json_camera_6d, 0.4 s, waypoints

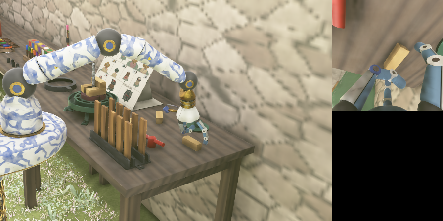R 87 111 1612, 2 88 47, 77 -31 55, 100, tips 0 27 99, 63 37 146, -63 36 147. Base. Camera 764, 8 -92 -39
{"arm": {"position": [0.087, 0.111, 1.612], "rotation": [-0.635, -0.347, 0.690, 0.772, -0.313, 0.553], "gripper": 0.100, "thumb": [0.000, 0.027, 0.099], "index": [0.063, 0.037, 0.146], "middle": [-0.063, 0.036, 0.147]}, "base": [0.000, 0.000, 0.000]}

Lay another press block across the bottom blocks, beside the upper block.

{"arm": {"position": [0.084, 0.137, 1.625], "rotation": [-0.629, -0.348, 0.695, 0.777, -0.312, 0.547], "gripper": 0.099, "thumb": [0.000, 0.029, 0.102], "index": [0.063, 0.037, 0.147], "middle": [-0.063, 0.036, 0.147]}, "base": [0.000, 0.001, 0.000]}
